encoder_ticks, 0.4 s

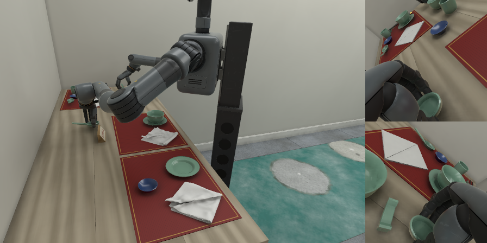R joints 34 48 -16 61 76 -64 -42, 663 -425 817, 0 1 -100, 81 58 0, 35, tips 17 18 124, 26 69 125, 6 71 125, -14 65 121. L joints 30 60 -47 111 68 -49 -10, 542 157 817, 0 0 -100, -55 83 0, 35, tips 17 -22 123, 26 -72 124, 6 -73 125, -14 -67 121. Torso joints 637. Base. Camera -99 1061 1319, 18 -89 -42, -97 -22 5
2439,2593,1864,2745,2908,1325,1568,35,17,18,124,26,69,125,6,71,125,-14,65,121,2390,2735,1514,3312,2825,1494,1937,35,17,-22,123,26,-72,124,6,-73,125,-14,-67,121,637,0,0,2048

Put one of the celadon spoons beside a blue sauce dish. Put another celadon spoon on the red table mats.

2438,2609,1872,2776,2911,1303,1587,20,18,25,123,26,66,124,6,68,124,-14,64,121,2395,2746,1523,3328,2829,1483,1953,20,18,-28,122,26,-69,124,6,-70,124,-15,-67,121,637,0,0,2048
